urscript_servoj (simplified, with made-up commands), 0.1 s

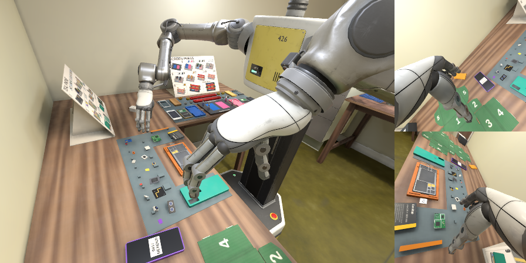R joints 59 75 -86 122 66 -27 8, 547 -239 93, 0 0 -100, 50 86 0, 104, tips 9 -10 133, 25 112 135, 7 113 135, -11 113 131. L joints 34 76 -20 127 72 -76 34, 579 345 314, -3 -1 -100, -95 33 3, 104, tips 9 10 133, 25 -112 135, 6 -113 135, -11 -113 131. Torso joints 735. Base. Camera 744 495 528, -45 -71 -54, -86 50 7
right: servoj([1.0219, 1.3012, -1.5066, 2.1223, 1.1477, -0.4771, 0.1356])
right: rq_move(0)
right: set_thumb([0.009, -0.010, 0.133])
right: set_index([0.025, 0.112, 0.135])
right: set_middle([0.007, 0.113, 0.135])
right: set_ring([-0.011, 0.113, 0.131])
left: servoj([0.5981, 1.3222, -0.3453, 2.2177, 1.2490, -1.3253, 0.6009])
left: rq_move(0)
left: set_thumb([0.009, 0.010, 0.133])
left: set_index([0.025, -0.112, 0.135])
left: set_middle([0.006, -0.113, 0.135])
left: set_ring([-0.011, -0.113, 0.131])
set_torso([0.735])
set_base([0.000, 0.000, 0.0000])

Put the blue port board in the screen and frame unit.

right: servoj([1.0206, 1.3008, -1.5068, 2.1216, 1.1470, -0.4757, 0.1352])
left: servoj([0.6563, 1.2500, -0.5774, 2.1975, 1.1691, -1.1693, 0.5072])
set_base([0.000, 0.000, 0.0002])
